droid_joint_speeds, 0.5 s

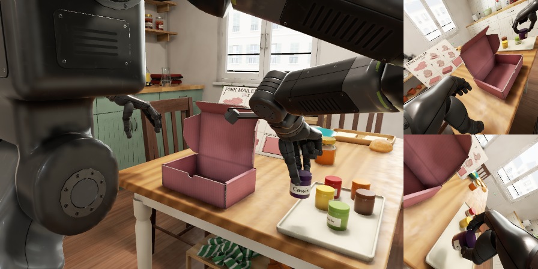R joints 47 63 -80 128 10 -71 69, 401 -256 127, 15 -21 -97, 98 12 13, 38, tips 15 19 124, 23 71 125, 7 73 125, -10 43 56, -22 42 51. L joints 23 73 -44 118 73 -34 7, 390 242 154, 0 -25 -97, -84 52 -14, 76, tips 15 -1 124, 21 -92 125, 4 -92 125, -13 -93 122, -28 -94 107. Torso joints 352. Base. Camera -218 -454 353, 78 59 -22, 61 -79 1

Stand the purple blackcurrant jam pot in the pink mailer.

[0.13, -0.34, -0.15, 0.08, 0.00, -0.01, -0.27, 0.76, 0.000, 0.000, 0.000, 0.000, 0.000, 0.000, 0.000, 0.000, 0.000, 0.000, 0.000, 0.000, 0.000, 0.000, 0.000, 0.00, 0.00, 0.00, 0.00, 0.00, 0.00, 0.00, 0.21, 0.000, 0.000, 0.000, 0.000, 0.000, 0.000, 0.000, 0.000, 0.000, 0.000, 0.000, 0.000, 0.000, 0.000, 0.000, -0.001, 0.000, 0.000, 0.000]
